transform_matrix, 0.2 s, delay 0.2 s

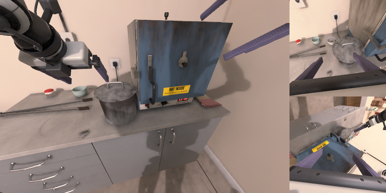R 420 -293 444, 61 47 -64, 22 68 70, 128. L 545 115 304, 70 -6 -71, -9 -100 0, 128. Head -13 33. Camera 157 -20 450, 82 -19 -54, -23 -97 0
right matrix: -0.766 0.218 0.605 0.420 0.565 0.678 0.471 -0.293 -0.307 0.702 -0.642 0.444; gripper: 0.128
left matrix: 0.706 -0.088 0.703 0.545 -0.063 -0.996 -0.063 0.115 0.706 0.000 -0.708 0.304; gripper: 0.128
head: -0.228 0.575

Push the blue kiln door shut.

done
